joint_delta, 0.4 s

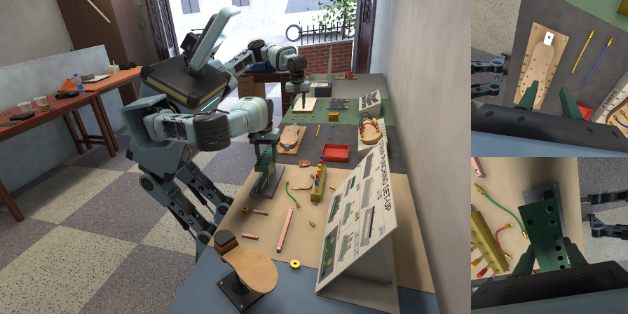R joints 129 29 -100 116 -86 82 -4, 429 -86 891, 2 0 -100, -100 -1 -2, 54. L joints -21 120 51 110 106 -81 -41, 475 348 954, 0 1 -100, 99 13 1, 43. Torso joints 368. Base. Camera 732 -1025 1443, -37 80 -47, 93 36 -12

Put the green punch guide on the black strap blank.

R501494498502499498508492 L498500499501499501500500
